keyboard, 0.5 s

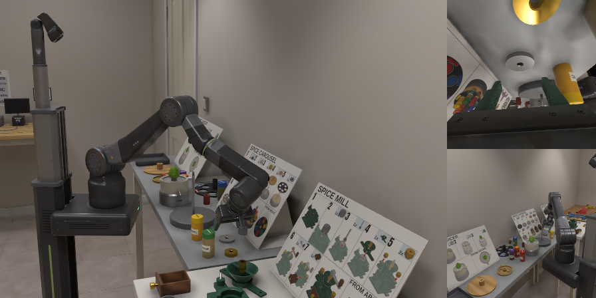R 23 585 1372, -22 74 63, -94 0 -33, 72. Camera 641, 0 22 97, 100 -2 0

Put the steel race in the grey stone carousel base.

> f22 w1 e1
